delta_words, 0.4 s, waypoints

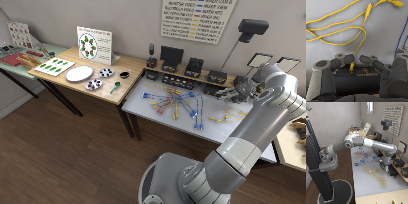R 611 648 512, -25 97 -8, -95 -22 24, 13, tips 0 -19 158, 30 118 163, 0 17 160, -30 125 157. Base. Head 16 52. Camera 700, 0 79 62, 100 0 0

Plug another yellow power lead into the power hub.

R left 8 up 1 near 20 tipaway 0 close 1t500500500i500506495m500500500r500500500 E500500
